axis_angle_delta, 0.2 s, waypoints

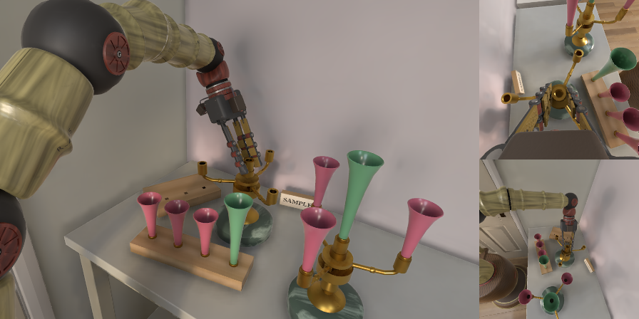R 663 32 201, -4 -50 -86, -100 7 0, 32. Base. Camera 40 -288 579, 77 43 -47, 51 -86 7

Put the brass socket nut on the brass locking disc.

position: 0.0 0.0 -0.4; rotation: 0.33 -0.06 -0.94 0.6; gripper: 4.5
base: -0.1 0.0 0.0
